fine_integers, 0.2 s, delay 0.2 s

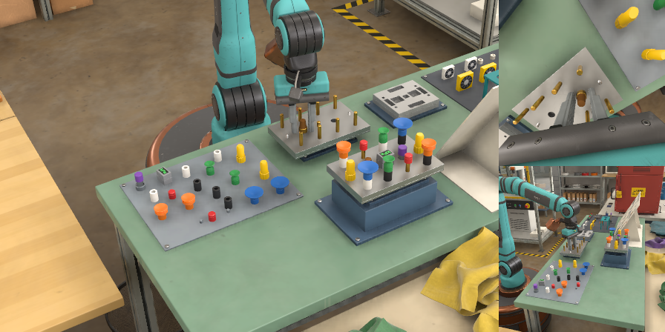R 604 102 52, 0 1 -100, -5 -100 -1, 26. Camera 2078 -114 1068, -80 5 -60, 11 99 -6
60371,10207,5209,-31342,792,47,2578

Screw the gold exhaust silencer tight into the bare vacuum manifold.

60392,10248,5206,-31422,593,103,573
